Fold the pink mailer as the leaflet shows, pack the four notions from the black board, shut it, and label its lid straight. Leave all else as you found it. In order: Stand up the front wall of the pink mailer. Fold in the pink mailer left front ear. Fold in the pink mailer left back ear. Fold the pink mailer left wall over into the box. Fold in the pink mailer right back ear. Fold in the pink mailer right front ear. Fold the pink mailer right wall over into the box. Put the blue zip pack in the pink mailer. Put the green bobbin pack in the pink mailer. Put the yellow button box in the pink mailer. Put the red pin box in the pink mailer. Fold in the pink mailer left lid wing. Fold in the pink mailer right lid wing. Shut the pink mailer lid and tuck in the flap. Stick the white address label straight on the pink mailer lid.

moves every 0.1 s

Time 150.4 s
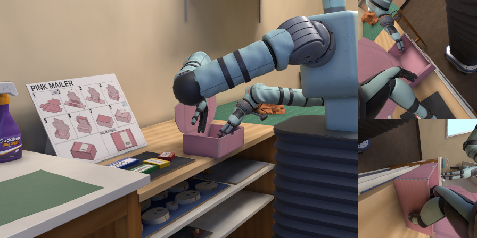C510 R541595696449581529453502412019t513527603i517560605m503558604e644559716 L514574638477589462469456416081t513510603i518411604m503411605e507533565

Rt502517494
Rt502519493i499485496m500495499
Rt502520492m500495498
Rt502521491i500484495m500494498
hold
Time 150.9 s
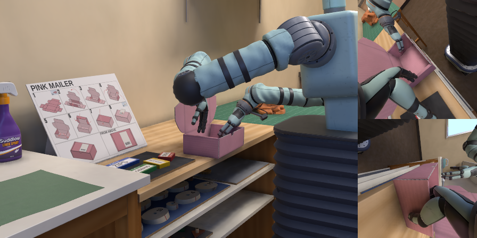C510 R541595696449581529453502412017t513528603i517559605m503557604e644559716 L514574638477589462469456416081t513510603i518411604m503411605e507533565

Rt502523491i500483495m501493498
hold
Rt502525489i499481494
hold
